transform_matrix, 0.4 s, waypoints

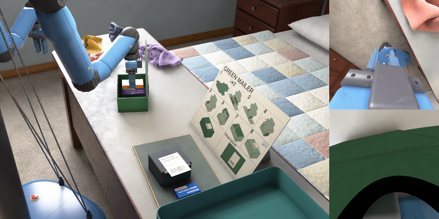R 512 -148 119, 0 0 -100, -76 -65 0, 51. L 447 380 148, 0 0 -100, 26 -97 0, 30. Base. Camera -639 -1158 1022, 67 48 -57, 59 -81 1
right matrix: 0.652 -0.758 0.003 0.512 -0.758 -0.652 -0.001 -0.148 0.003 -0.002 -1.000 0.119; gripper: 0.051
left matrix: 0.967 0.256 -0.001 0.447 0.256 -0.967 -0.004 0.380 -0.002 0.004 -1.000 0.148; gripper: 0.030
base: 0.000 0.000 0.000

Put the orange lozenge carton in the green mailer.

right matrix: 0.652 -0.758 0.005 0.512 -0.758 -0.652 0.000 -0.147 0.003 -0.004 -1.000 0.084; gripper: 0.049
left matrix: 0.967 0.256 -0.001 0.447 0.256 -0.967 -0.004 0.379 -0.002 0.004 -1.000 0.148
